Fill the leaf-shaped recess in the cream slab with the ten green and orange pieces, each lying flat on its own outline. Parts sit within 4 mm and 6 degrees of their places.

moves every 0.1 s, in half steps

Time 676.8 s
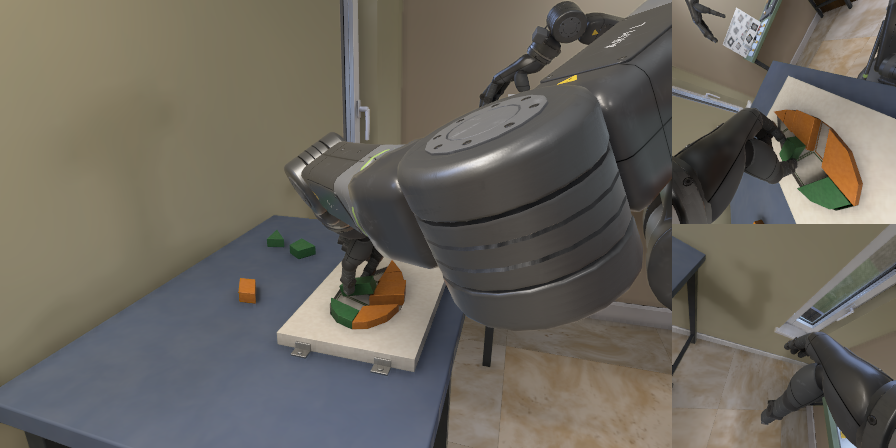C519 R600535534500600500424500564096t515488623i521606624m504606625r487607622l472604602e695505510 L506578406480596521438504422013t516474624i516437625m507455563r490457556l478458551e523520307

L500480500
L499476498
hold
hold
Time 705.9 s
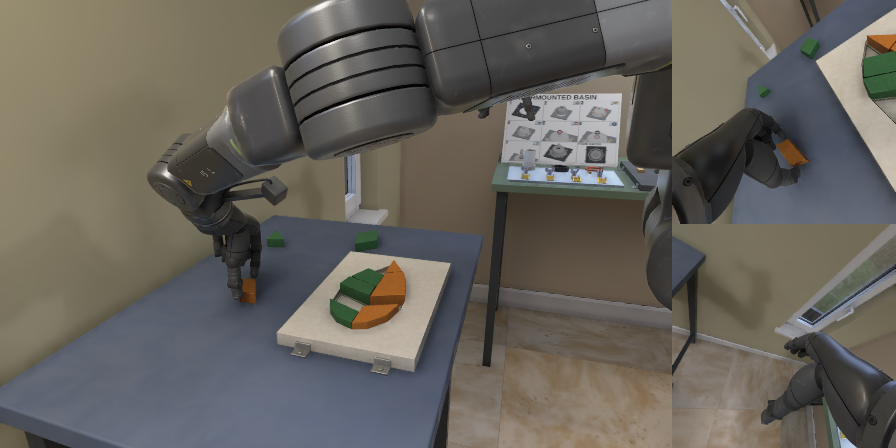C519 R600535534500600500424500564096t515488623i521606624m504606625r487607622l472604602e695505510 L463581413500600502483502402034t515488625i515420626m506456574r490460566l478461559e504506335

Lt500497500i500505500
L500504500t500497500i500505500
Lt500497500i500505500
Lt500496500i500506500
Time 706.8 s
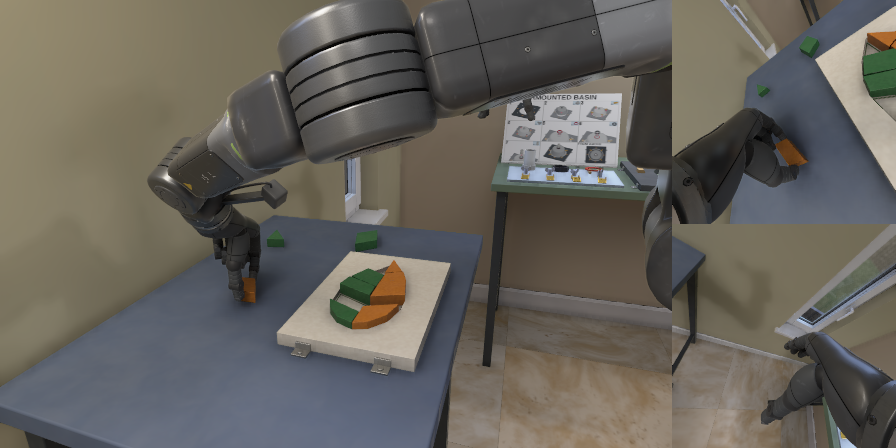C519 R600535534500600500424500564096t515488623i521606624m504606625r487607622l472604602e695505510 L463580413500600502483502401026t515483625i515427626m506456573r490460565l479461558e504506336

L509452495500480500500t501488498i501511498m500500497r500500497e504460465
L522448491500468500500m500500497r500500497l501500498e509448449
L535454485500460500500t500489499m500500497l501499498e511444444
L548464480500456500500m500500497r500500497l500500498
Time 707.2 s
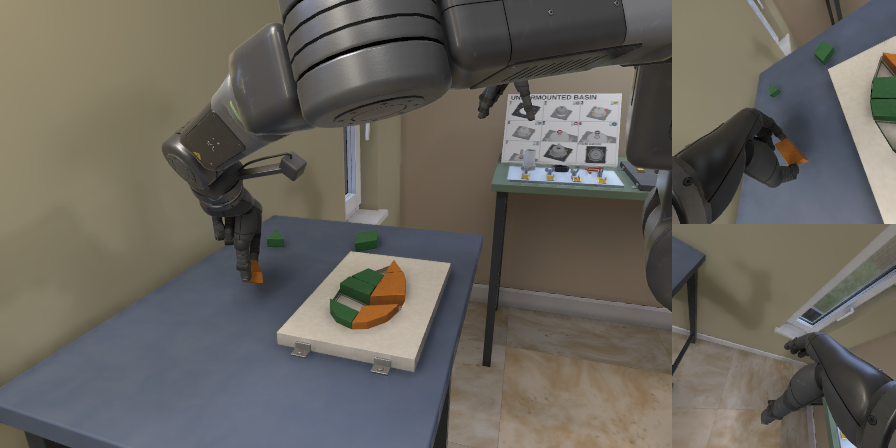C519 R600535534500600500424500564096t515488623i521606624m504606625r487607622l472604602e695505510 L466573412499600502497502400026t515482624i515427625m506456570r490460562l479461556e506498327

L556476478502456499500m500500497r500500497l500500498
L560486479502456499500
L562496478501456497500m500500497r500499497l500499498
Re500498500 L562498478499456498500e522490457
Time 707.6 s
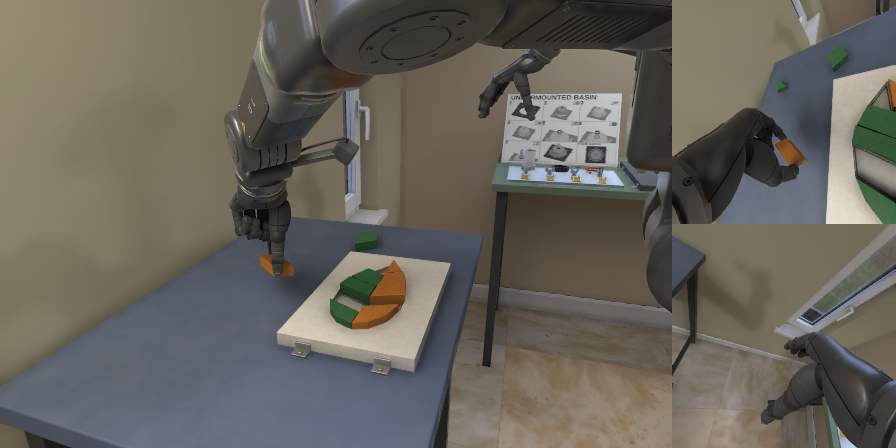C519 R600535534500600500424500564096t515488623i521606624m504606625r487607622l472604602e695505510 L478569408499600502528502404026t515482625i515427625m506456566r490460558l479460553e510489318

L560498479499456498500m500500497l500499498
L558498477500454500500
L558498477500454500500m500499498r500499499l500499499
L558498477500454500500
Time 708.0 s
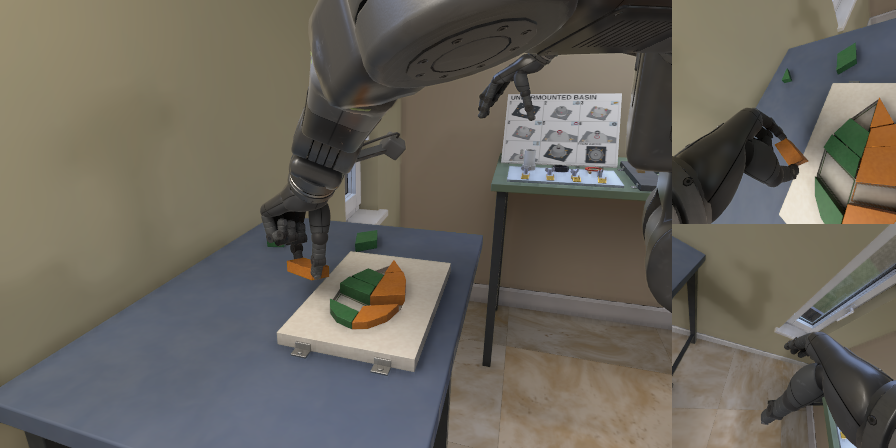C519 R600535534500600500424500564096t515488623i521606624m504606625r487607622l472604602e695505510 L489569403499600501554502416026t515482625i515427625m506456563r490459557l478459551e514492310

L558498477500454500500
L560500477500454500500r499498499
L558500477500454500500
L553500481500456500500
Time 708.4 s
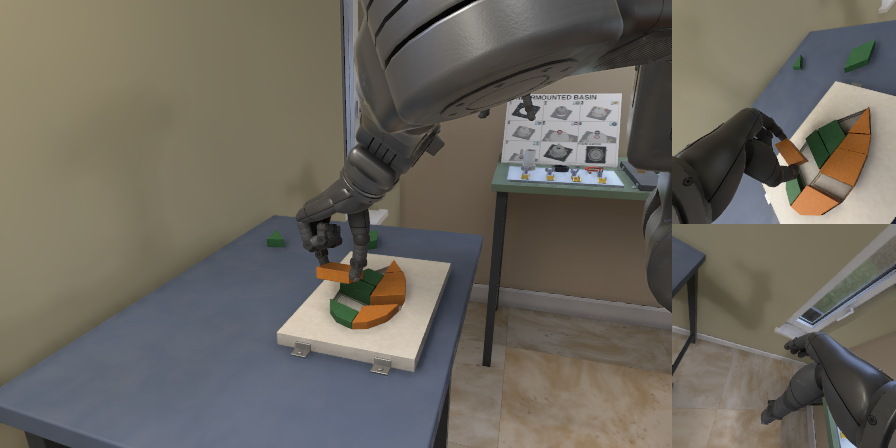C519 R600535534500600500424500564096t515488623i521606624m504606625r487607622l472604602e695505510 L501569399498600501576502435026t515482625i515427625m506455563r490457556l478458551e516496307

L548500485500456500500
L542508487500456500500
L540518487500456500500
L537522486500460500500e479526540
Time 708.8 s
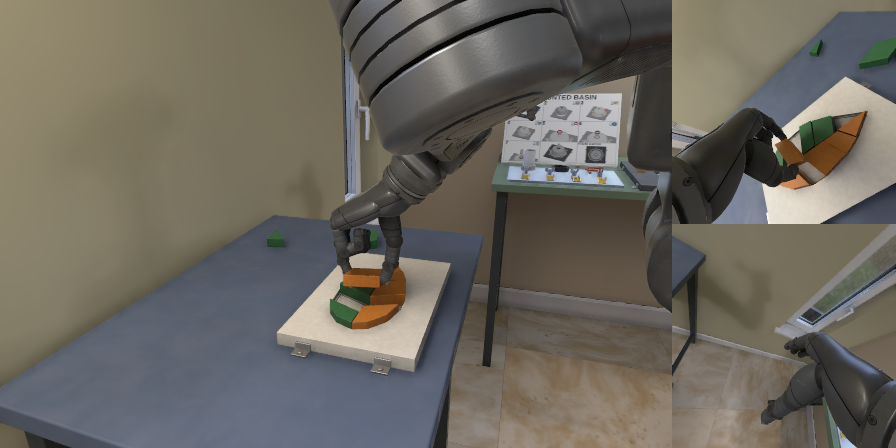C519 R600535534500600500424500564096t515488623i521606624m504606625r487607622l472604602e695505510 L508570396498600501590502456026t515482625i515427625m506455563r490457556l478458551e514500312

L537518484499468498500e484520535
L524510488499482498500
hold
L501502497
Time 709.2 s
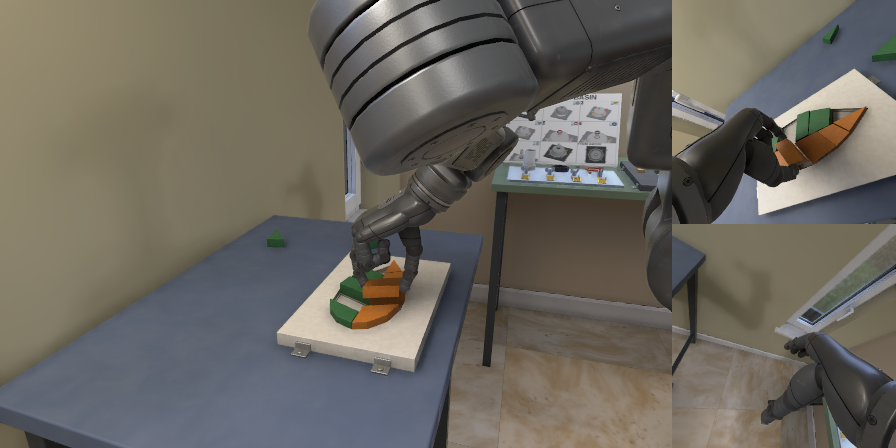C519 R600535534500600500424500564096t515488623i521606624m504606625r487607622l472604602e695505510 L514573394498600501596502473026t515482625i515427625m506455563r490457556l478458551e512503316

L499500498500500500500
hold
hold
L498502501
